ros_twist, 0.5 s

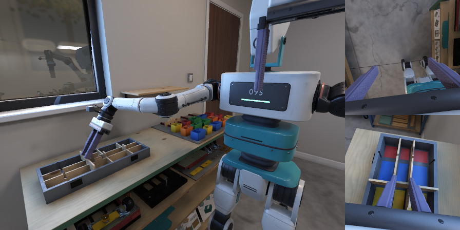R 594 -551 90, 57 -1 -82, -2 -100 0, 31. L 414 150 413, 0 0 -100, 0 -100 0, 128. Base. Camera 793 185 443, -70 -67 -26, -69 73 -2

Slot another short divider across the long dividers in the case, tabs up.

right_twist: {linear: {x: -0.001, y: -0.001, z: -0.027}, angular: {x: 0.00, y: 0.00, z: 0.00}}
right_gripper: {position: 0.020}
left_twist: {linear: {x: 0.000, y: 0.000, z: 0.000}, angular: {x: 0.00, y: 0.00, z: 0.00}}
left_gripper: {position: 0.128}
cmd_vel: {linear: {x: 0.000, y: 0.000}, angular: {z: 0.000}}
